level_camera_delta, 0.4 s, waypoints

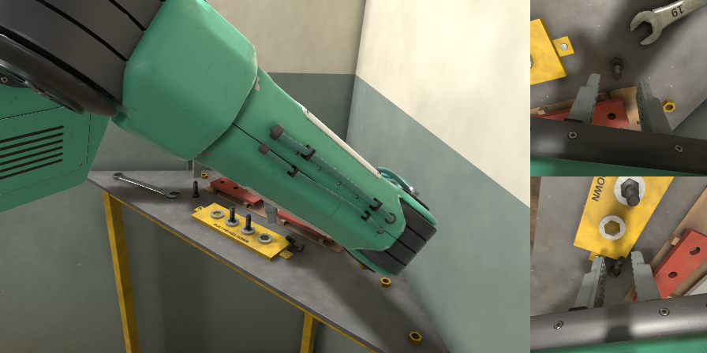R 36 470 763, 17 99 -2, 9 1 100, 28. L -165 472 967, -1 100 0, -44 0 90, 40. Base. Camera 1403, 2 45 89, 100 -4 0

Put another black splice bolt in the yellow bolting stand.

R523502502491545471500 L500500500 B500500500
